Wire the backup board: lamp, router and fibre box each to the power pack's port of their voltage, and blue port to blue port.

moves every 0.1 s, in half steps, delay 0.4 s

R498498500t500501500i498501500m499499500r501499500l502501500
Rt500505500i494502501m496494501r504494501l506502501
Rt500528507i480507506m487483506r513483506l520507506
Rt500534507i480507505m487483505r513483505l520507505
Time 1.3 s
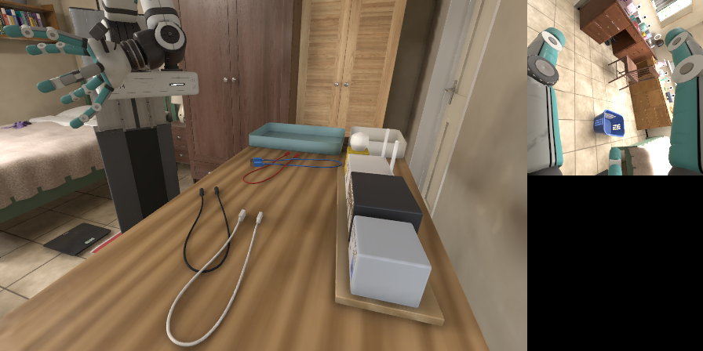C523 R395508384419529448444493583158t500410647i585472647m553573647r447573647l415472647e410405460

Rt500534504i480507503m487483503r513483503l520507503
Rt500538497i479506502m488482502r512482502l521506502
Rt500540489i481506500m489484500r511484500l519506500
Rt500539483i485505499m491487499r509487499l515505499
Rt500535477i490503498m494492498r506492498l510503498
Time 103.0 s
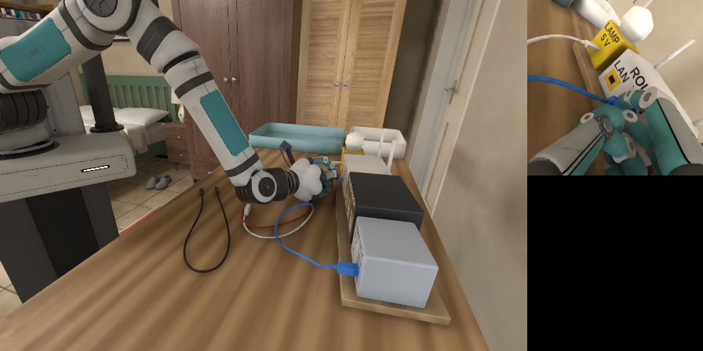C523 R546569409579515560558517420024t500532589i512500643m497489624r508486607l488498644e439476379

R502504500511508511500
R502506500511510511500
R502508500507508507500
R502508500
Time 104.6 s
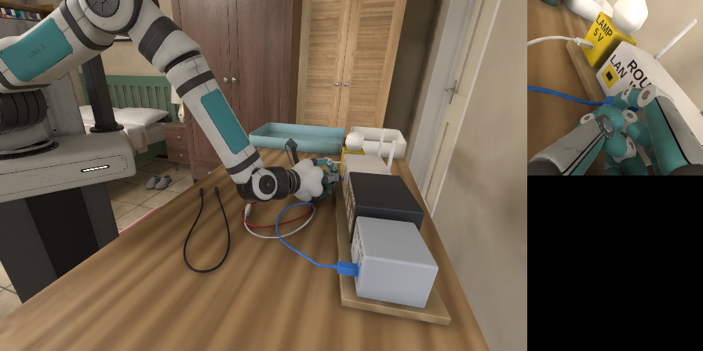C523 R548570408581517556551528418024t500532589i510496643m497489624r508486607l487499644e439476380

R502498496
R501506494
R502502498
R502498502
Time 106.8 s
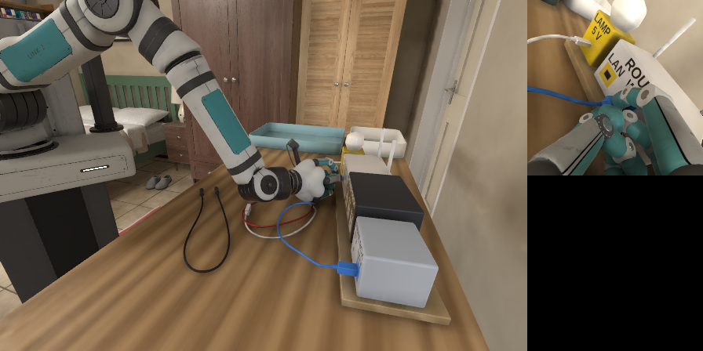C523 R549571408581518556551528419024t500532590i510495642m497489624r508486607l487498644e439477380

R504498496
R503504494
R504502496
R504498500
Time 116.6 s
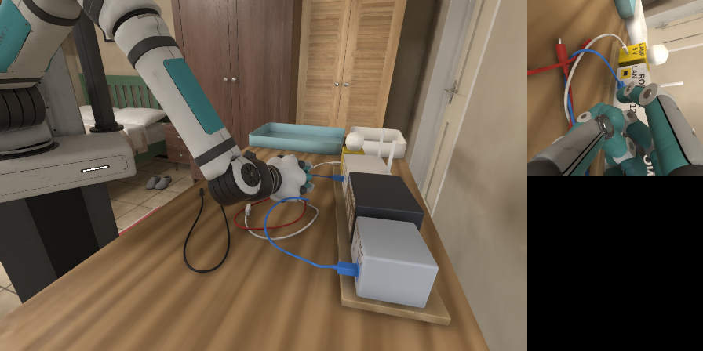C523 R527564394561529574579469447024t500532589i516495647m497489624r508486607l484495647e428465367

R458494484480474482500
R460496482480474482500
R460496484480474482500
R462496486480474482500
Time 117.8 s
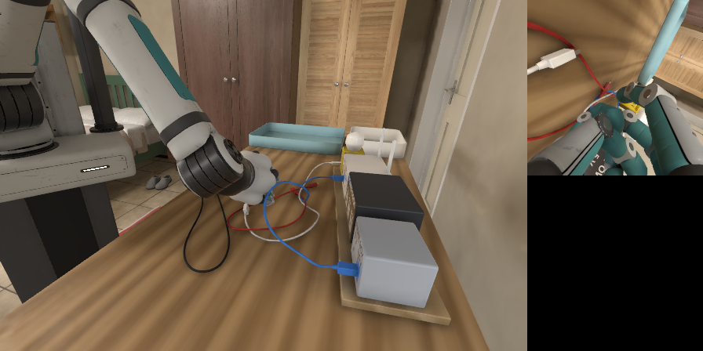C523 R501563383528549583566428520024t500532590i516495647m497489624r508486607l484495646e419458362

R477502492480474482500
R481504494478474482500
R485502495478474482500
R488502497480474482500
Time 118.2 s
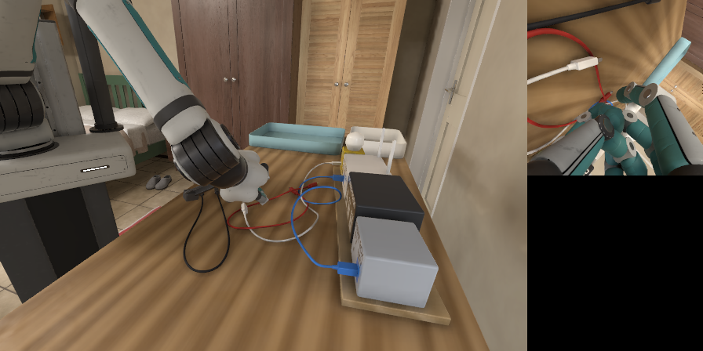C523 R494563381520558579550425543024t500532589i516495647m497489624r508486607l484495646e417455363

R490504499482478484500
R492504501487482487500
R496502500489486491500
hold
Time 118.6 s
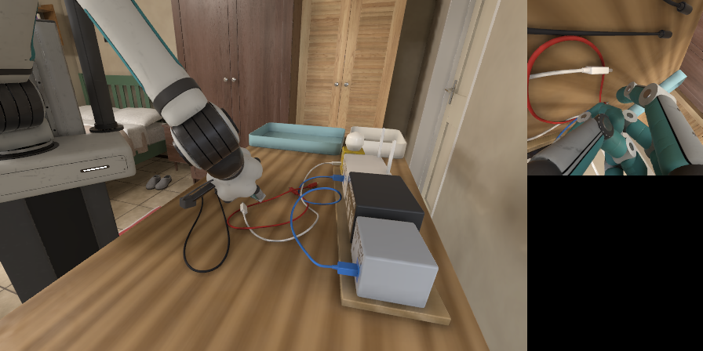C523 R491565379514568572530428562024t500532590i516495647m497489624r508486607l484495646e414452365

R498498500498498498500
hold
hold
R498502502492490505500
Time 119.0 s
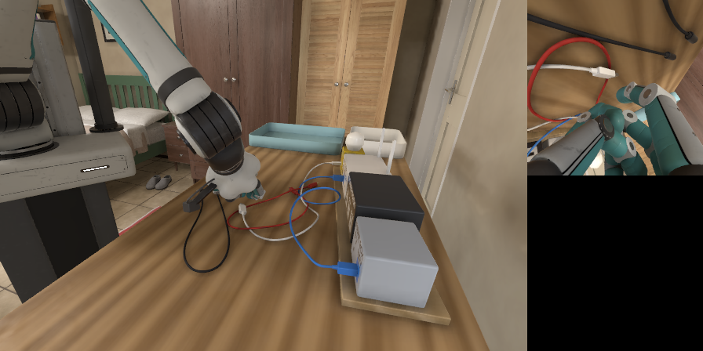C523 R489566379511574566513433573024t500532589i516495647m497489624r508486607l484495646e413451367

R498506504485478510500
R500508504483472510500
R500510502483472510500
R498510502483474510500
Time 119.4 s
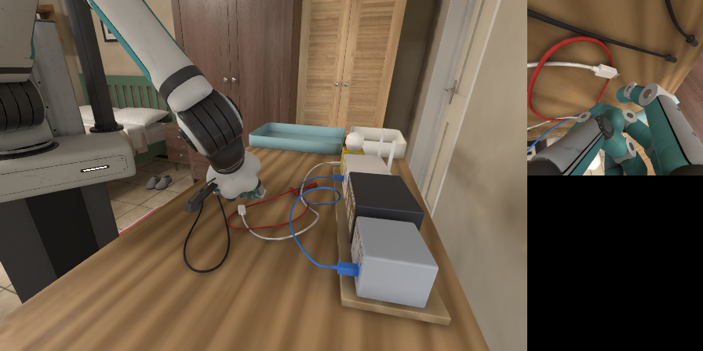C523 R489566379511575566512433574024t500532589i516495647m497489624r508486607l484495646e413451367

R498510504485476510500
R498508502489480507500
R498508502490484505500
R498514502494490503500
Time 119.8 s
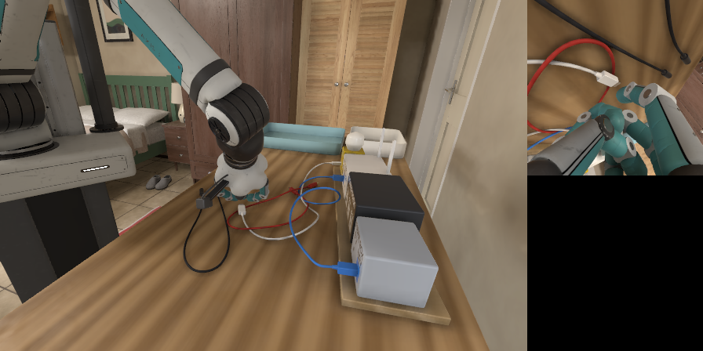C523 R489568379496581559504441581024t500532589i516495647m497489624r508486607l484495646e418453369

R496522502
R498524500
R498518500500500500500
R498510500
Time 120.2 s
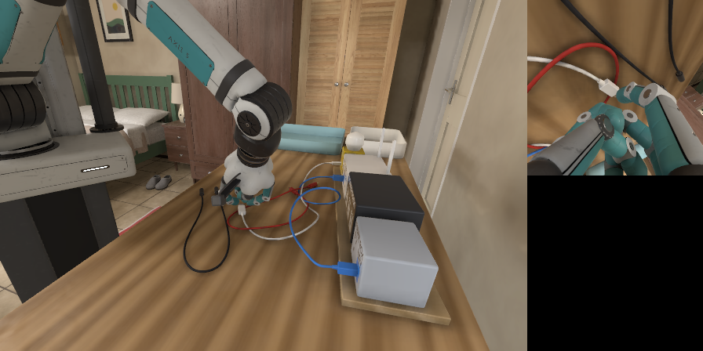C523 R489571379481586548492450587024t500532589i516495647m497489624r508486607l484495646e422456372

hold
hold
hold
Ri485505493l514504493
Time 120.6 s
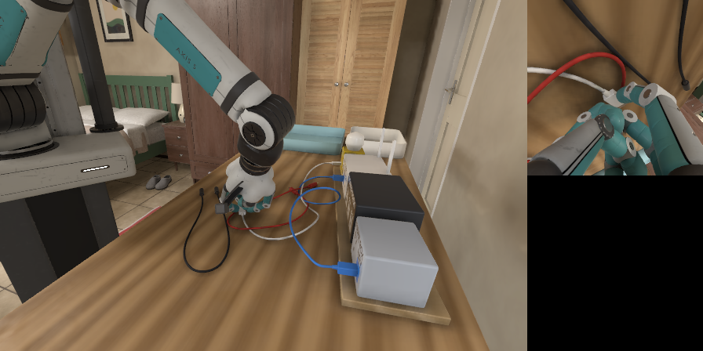C523 R489575379480586546491451587024t500532589i516495647m497489624r508486607l484495646e424459372

Ri483506489l517505489
Ri483506489l517505489
Ri483503488l517502488
Ri482500488
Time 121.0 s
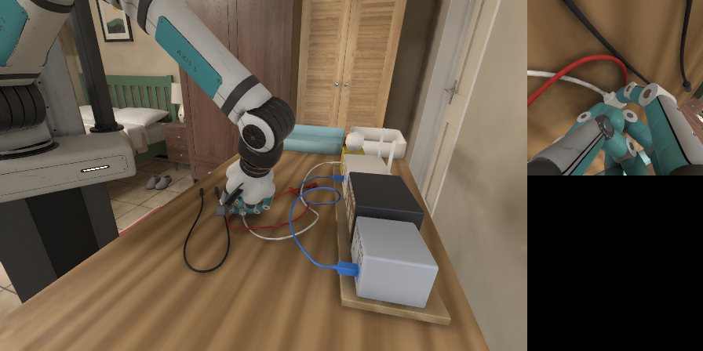C523 R489576379479586546491451587024t500532589i516495647m497489624r508486607l484495646e424459372

Ri482499489
Ri483499489
hold
hold
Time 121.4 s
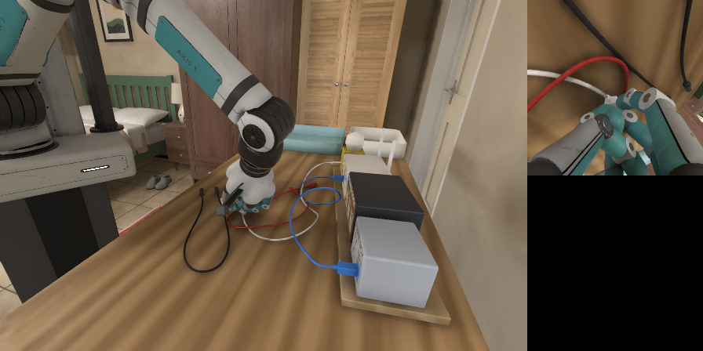C523 R489576379479586546491451587024t500532590i511501644m497489624r508486607l488498645e424459372

R502482502498504498500
R508468501498510498500
R510464501496522496500
R512472501491530495500
R516476502489534493500
R520476502491536493500
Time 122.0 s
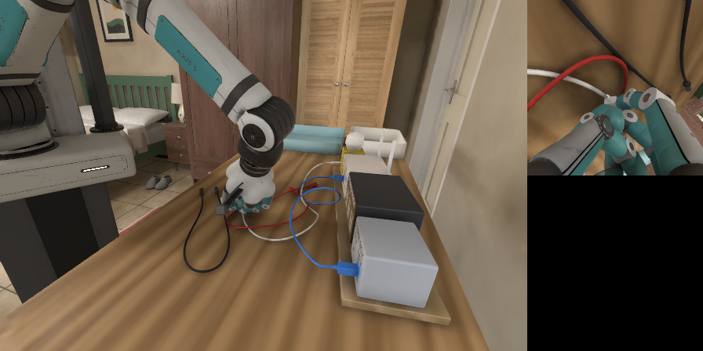C523 R490575379480586546492452587024t500532589i511500644m497489624r508486607l487498645e424458372

R524478502491536493500
R526480501491536493500
R528482503489536493500
R530482503489536493500
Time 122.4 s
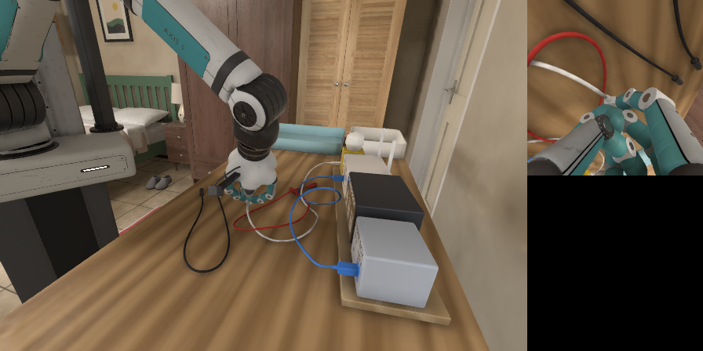C523 R493569379492589544508457590024t500532589i511500644m497489624r508486607l487498645e418453374

R532484503491536493500
R534484502491534491500
R536486502489534491500
R536486502489536493500
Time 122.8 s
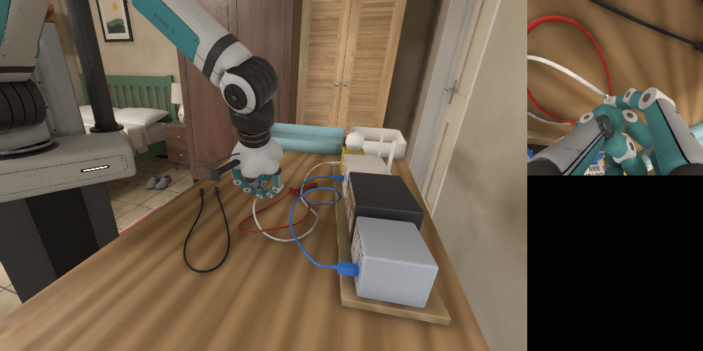C523 R499566379506592539527461588024t500532589i511500643m497489624r508486607l487498645e414449376

R536488502491536493500
R536490502491536493500
R538492502489536493500
R538494502489536493500
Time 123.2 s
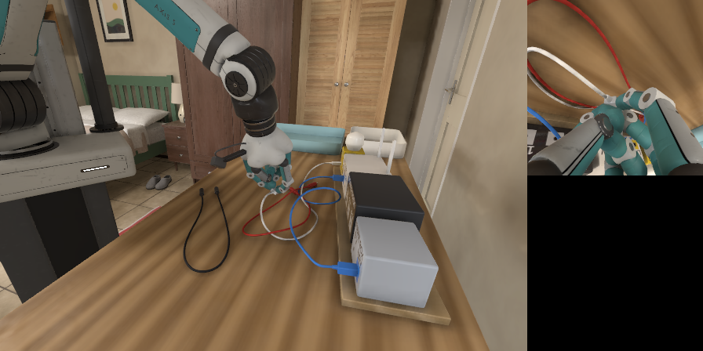C523 R508563380521594527550466580024t500532590i511500643m497489624r508486607l487498645e412447379

R536496502491536493500
R534498502491536493500
R534498500489536493500
R532500503489536493500
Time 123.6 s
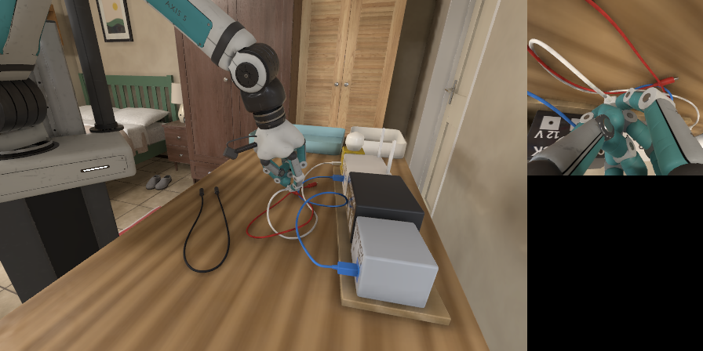C523 R516561379530594515566468568024t500532589i511500643m497489624r508486607l487498645e412447382

R530500501491536491500
R528504501491536491500
R526504501489536493500
R522508500489536493500
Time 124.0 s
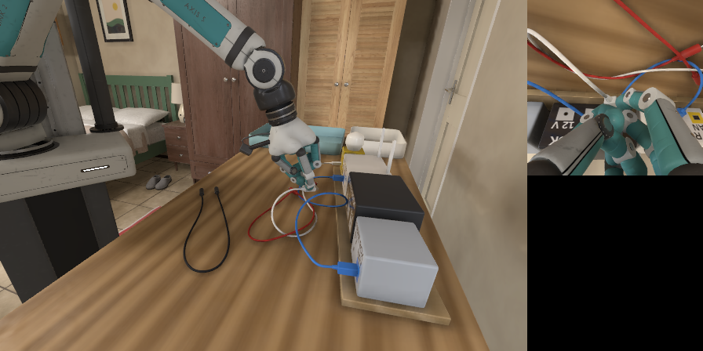C523 R525561379537593498582469548024t500532590i511500643m497489624r508486607l487498645e415449386

R518508500491536493500
R516508498491534493500
R512508499491528493500
R506508499493522495500
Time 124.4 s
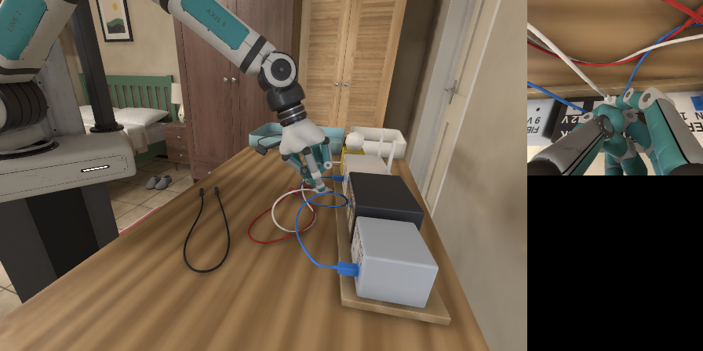C523 R532562379539590481590467528024t500532589i511500643m497489624r508486607l487498645e420453390

R502508498498514496500
R502510498498506498500
hold
hold
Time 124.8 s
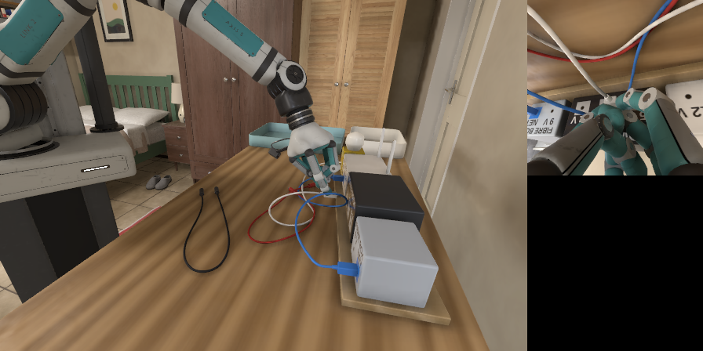C523 R537564378537587466593464508024t500532589i511500643m497489624r508486607l487498645e425458393

R498498500
hold
hold
hold
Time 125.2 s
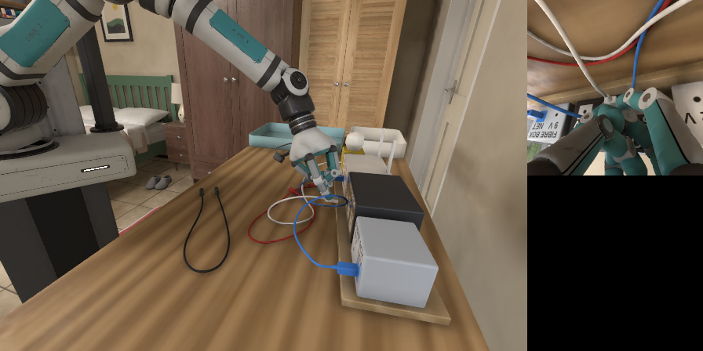C523 R537566378535585462593463503024t500532589i511500643m497489624r508486607l487498645e427460394

hold
R501504512
R507510525500502500500
R511510525
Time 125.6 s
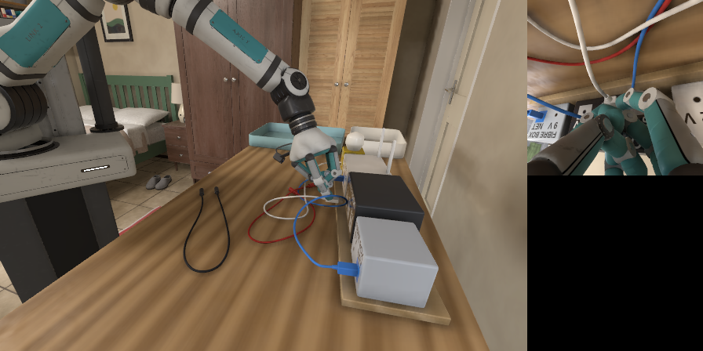C523 R537567378536585462593463503024t500532589i511500643m497489624r508486607l487498645e428460394

R512506515
R509502505
R506498501
R506496499
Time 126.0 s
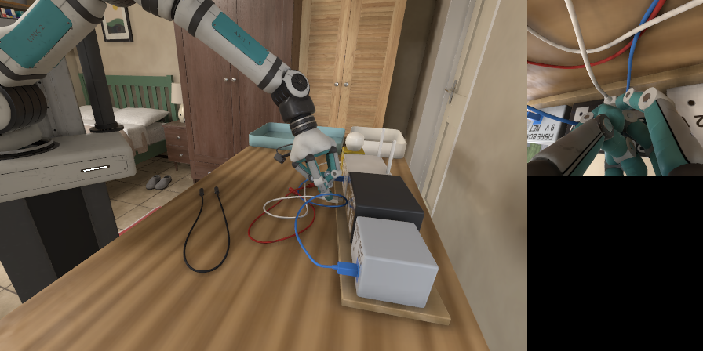C523 R538568380535586462593463503024t500532589i511500643m497489624r508486607l487498645e429462396

R506498497
R504500498
hold
R500496502
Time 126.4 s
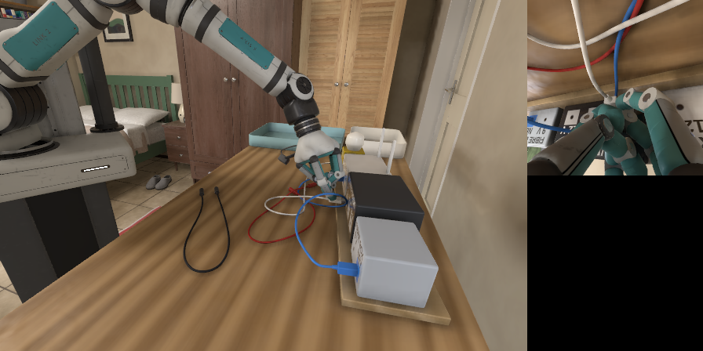C523 R541569382535586462593463502024t500532589i511500643m497489624r508486607l487498645e431464397

R500492502
R500494496
R499500492
R500500500
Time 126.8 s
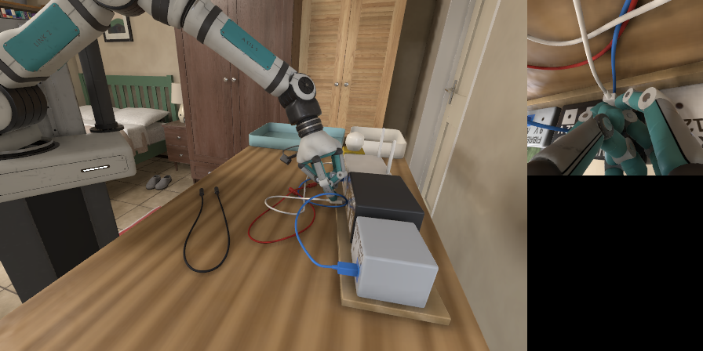C523 R542569382535586462593463502024t500532590i510500643m497489624r508486607l488495645e431465396

R501498508
R500496502
R497496492
R499498494
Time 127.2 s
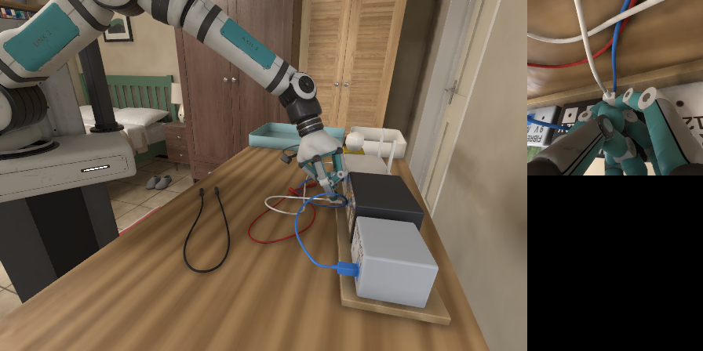C523 R542569382535586462593463502024t500532589i510500643m497489624r508486607l488494645e431465396

R502502502
R502498504
R500490500
R498492498
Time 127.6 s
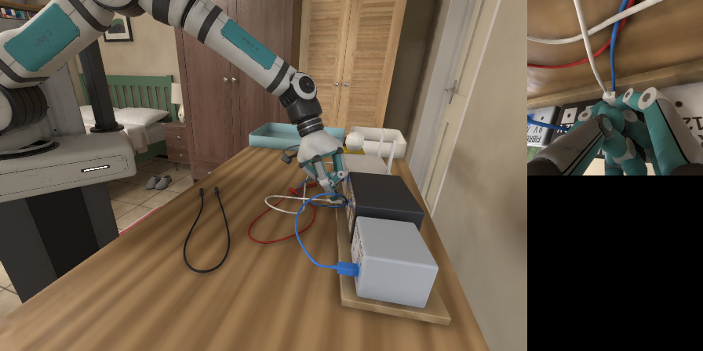C523 R542569382535586462593463502024t500532590i510500643m497489624r508486607l488494645e431465396

R498498498
hold
R500500500
hold
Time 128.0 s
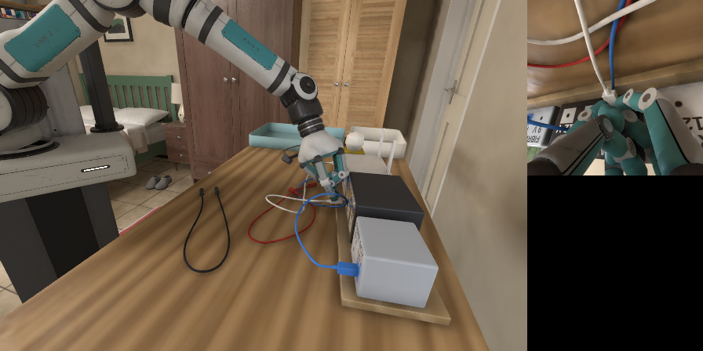C523 R543569382535586462593463502024t500532589i510501642m497489624r508486607l488493645e432465396

hold
hold
hold
hold
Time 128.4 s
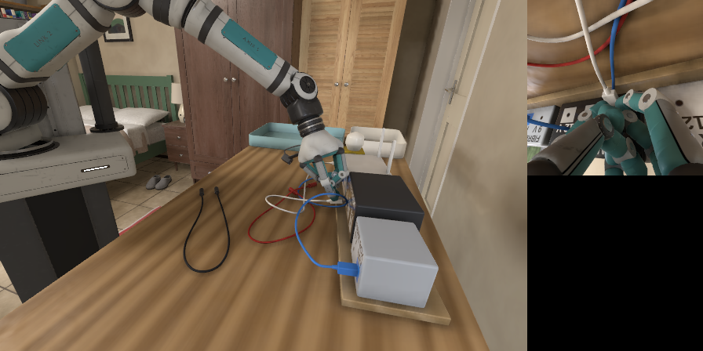C523 R543569382535586462593463502024t500532589i509501642m497489624r508486607l488493645e432465396

hold
hold
hold
hold
hold
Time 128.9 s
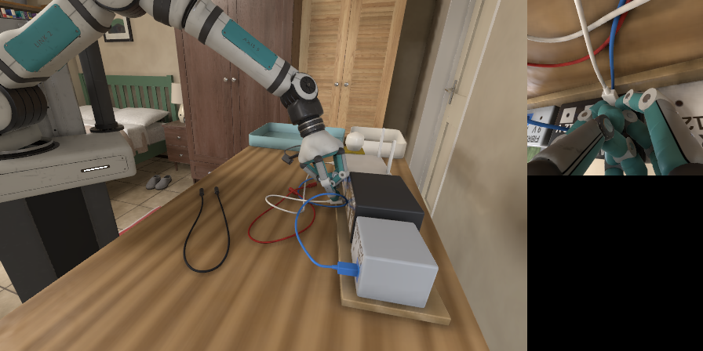C523 R543569382535586462593463502024t500532589i509501642m497489624r508486607l488493645e432465396

hold
R476494504
R455492511
R435490517
R428492522502496500500
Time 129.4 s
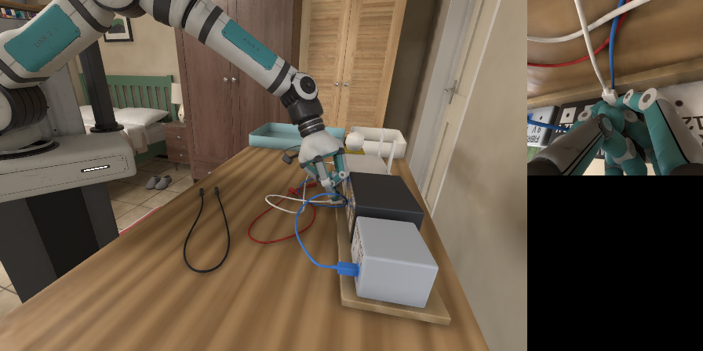C523 R543569382535586462593463502024t500532590i509501642m497489624r508486607l488493645e432465396

R430492523502484502500
R436492523501472506500
R442494522499464506500
R446496524501464506500
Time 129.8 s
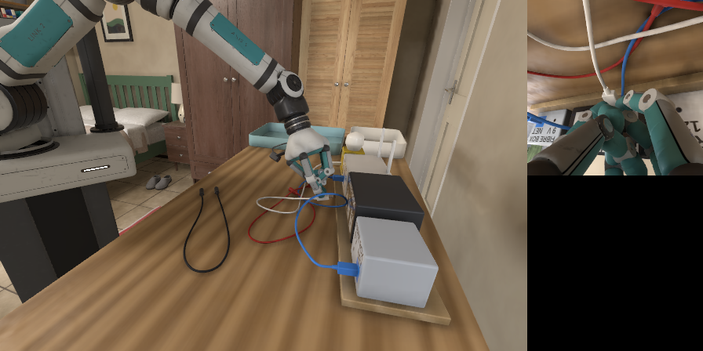C523 R533568384536585462593463503024t500532589i509502642m497489624r508486607l488494645e427460397

R450496523501464506500
R452498523501464506500
R454498523501464506500
R456498525501462506500
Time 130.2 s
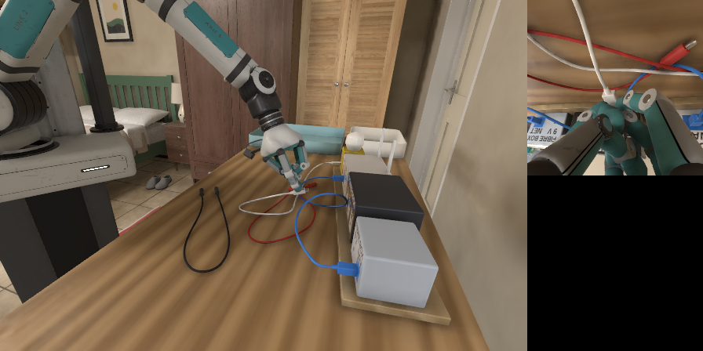C523 R520567390540587470591465522024t500532589i509502642m497489624r508486607l488494645e417450397

R458500526501462506500
R462502526501464506500
R464504526501464506500
R466504524501464506500
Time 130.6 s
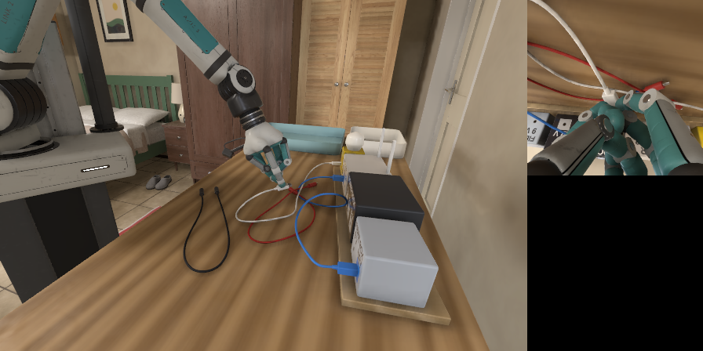C523 R511567395543588482583469546024t500532589i509502642m497489624r508486607l488494645e409444396

R470504525501462506500
R474506525501462506500
R476508525501462506500
R478508524501462506500
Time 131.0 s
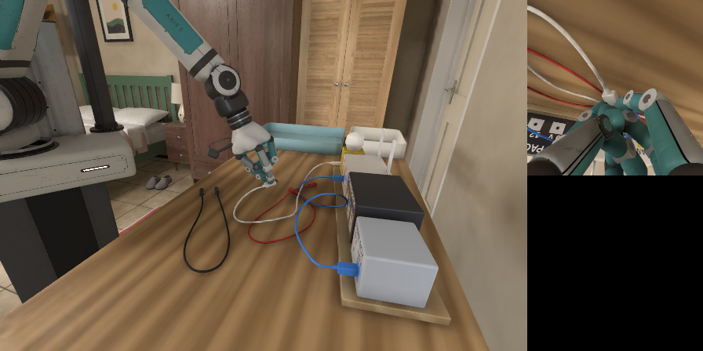C523 R503568401543590494569472567024t500532589i509502642m497489624r508486607l488494645e403441395

R482508524501462506500
R484510522501464506500
R488512519501464506500
R490510517501468506500
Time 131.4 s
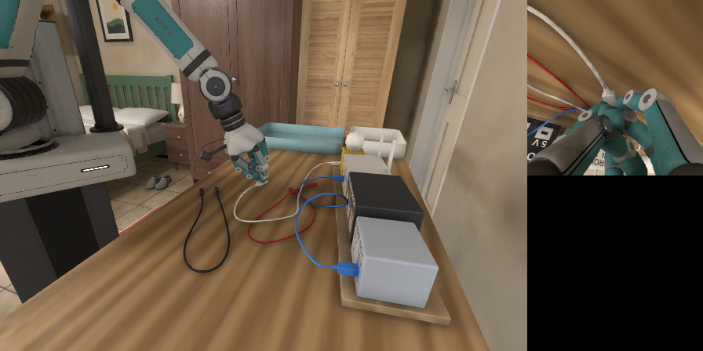C523 R498569407539592505549474583024t500532589i509502642m497489624r508486607l488494645e401440394

R493508513500474504500
R495508511500480502500
R497512512
R497514514
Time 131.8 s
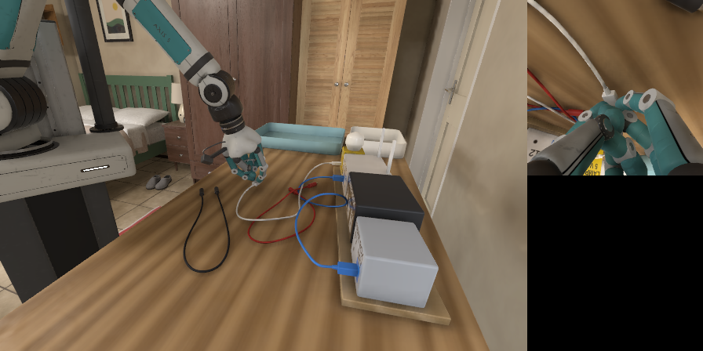C523 R495572412532594515527476593024t500532589i509502642m497489624r508486607l488494645e403441394

R499510510500500500500
hold
hold
hold
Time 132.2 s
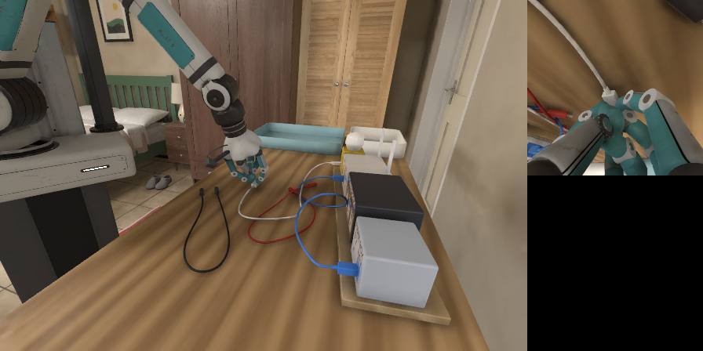C523 R494575415529594518517476596024t500532589i509502642m497489624r508486607l488494645e405442394

Ri508497500l492497500
hold
Ri508498500l492497500
Ri510496503l495499501
Ri504496504l500501501
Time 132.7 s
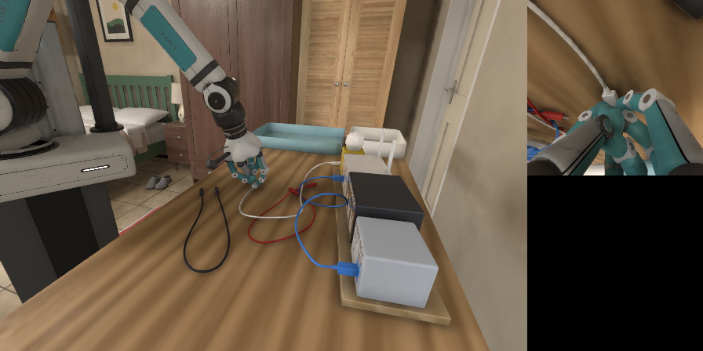C523 R495576416528594518517476596024t500532589i509502642m497489624r508486607l488494645e407443395

Ri500496504l502502502
hold
Ri498499502l502502501
hold
